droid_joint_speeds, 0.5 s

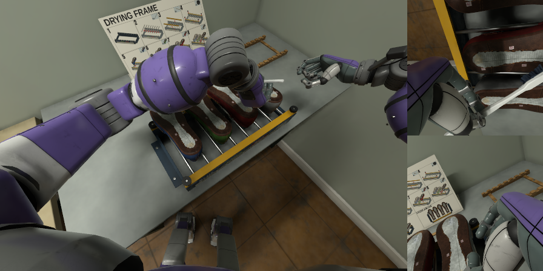R joints 52 53 -21 79 107 -62 7, 544 -262 192, -13 81 -57, 99 12 -5, 13, tips 17 27 107, 17 67 108, 6 44 74, -10 40 66. L joints 74 16 -63 114 43 -76 -116, 480 -127 220, 81 -53 -27, 45 26 85, 0, tips 15 -38 124, 21 -52 125, 3 -52 124, -12 -52 121. Torso joints 468. Base. Head 6 63. Camera 132 6 536, 45 5 -89, 10 -100 0

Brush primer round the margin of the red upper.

[0.00, 0.00, 0.00, 0.00, 0.00, 0.00, 0.00, 0.87, 0.000, 0.000, 0.000, 0.000, 0.000, 0.000, 0.000, 0.000, 0.000, 0.000, 0.000, 0.000, 0.07, 0.28, 0.16, -0.38, 0.42, 0.30, -0.54, 1.00, 0.000, 0.000, 0.000, 0.000, 0.000, 0.000, 0.000, 0.000, 0.000, 0.000, 0.000, 0.000, 0.000, 0.000, 0.000, 0.000, 0.00, 0.00]
